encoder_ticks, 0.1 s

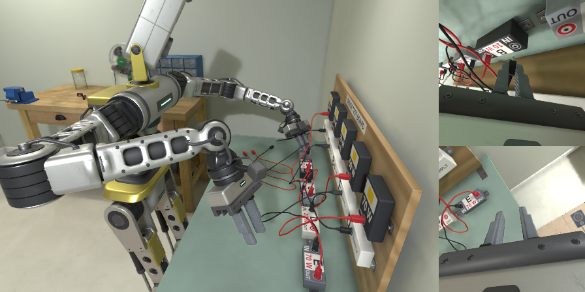R joints 123 77 -117 117 74 -78 62, 453 -379 1083, 44 -17 -88, -36 -93 0, 27. L joints 66 56 -78 67 -62 46 120, 594 319 935, 47 -53 -71, 77 64 4, 12. Torso joints 465. Base. Camera 491 -785 1474, -22 87 -44, 97 24 -3
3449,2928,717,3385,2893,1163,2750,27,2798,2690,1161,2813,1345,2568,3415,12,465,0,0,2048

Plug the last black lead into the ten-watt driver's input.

3449,2929,717,3385,2892,1163,2750,27,2770,2670,1186,2768,1394,2575,3368,0,465,0,0,2048
